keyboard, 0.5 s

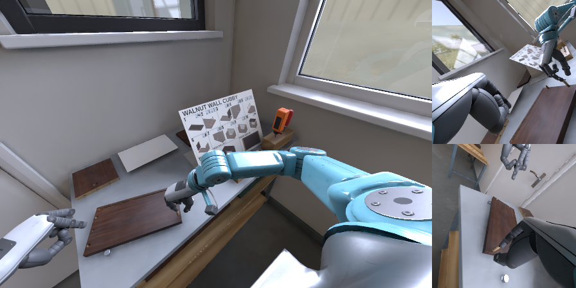R -115 463 231, -4 100 -3, -100 -4 9, 7, tips 15 31 125, 15 63 126, 7 43 74. L -319 362 140, 10 82 56, -14 57 -81, 0, tips 21 -44 80, 17 -48 125, 6 -43 74. Base. Head -35 39. Camera 1300, 0 63 77, 100 0 0

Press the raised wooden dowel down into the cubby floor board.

R> d1 f15 s1
